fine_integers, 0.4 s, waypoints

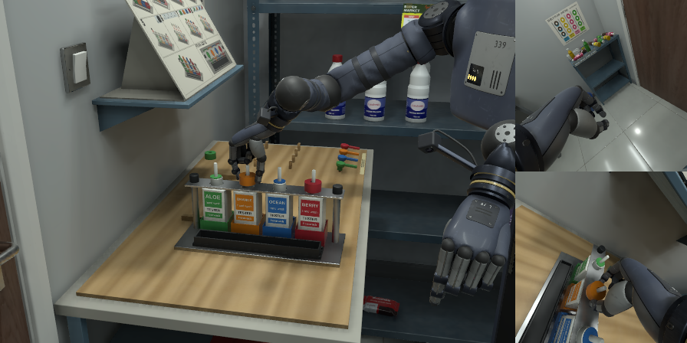R 582 -189 161, 0 -1 -100, 72 -70 0, 21, tips 15 20 125, 15 67 126, 6 45 69, -10 42 62, -21 40 56. L 499 410 202, 24 -5 -97, -69 -71 -14, 0, tips 15 -37 124, 17 -57 126, 6 -44 74, -10 -40 66, -21 -39 60. Base. Camera 915 931 610, -29 -89 -35, -95 31 -1
58192,-18882,16082,28929,12179,-100,2073,1510,1988,12546,1527,6665,12571,635,4458,6919,-1026,4190,6223,-2139,4035,5597,49919,40975,20243,-28373,11687,-3807,0,1483,-3700,12405,1653,-5692,12572,641,-4352,7417,-993,-3991,6578,-2138,-3888,5963,0,0,0

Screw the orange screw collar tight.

58222,-18864,16138,28939,12166,-94,2621,695,1783,12483,2316,7118,12580,633,4460,6846,-1035,4178,6143,-2098,4041,5604,49939,40956,20236,-28374,11688,-3806,15,1476,-3688,12404,1651,-5683,12571,641,-4352,7426,-997,-3993,6580,-2055,-3928,5937,-2,-1,0
